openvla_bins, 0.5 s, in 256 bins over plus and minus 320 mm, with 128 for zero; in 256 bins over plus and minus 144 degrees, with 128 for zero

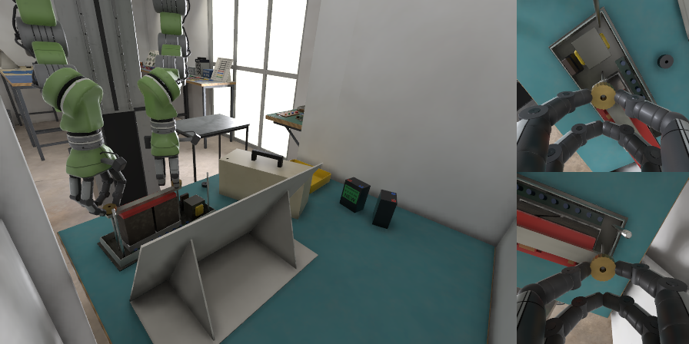R -367 76 581, -7 89 45, -31 41 -86, 21, tips 19 -18 146, 18 19 146, -18 5 142, -18 -6 142. L -252 26 697, -7 89 45, 28 45 -85, 20, tips 19 18 146, 18 -18 146, -18 -5 141, -18 5 141. Base. Camera 494, 7 -89 -45

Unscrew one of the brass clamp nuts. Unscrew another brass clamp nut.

130 127 131 126 151 140 52 128 119 132 128 141 134 128 135 132 128 120 132 128 126 131 126 151 140 51 128 139 133 128 113 136 128 119 134 128 138 133 128 128 128
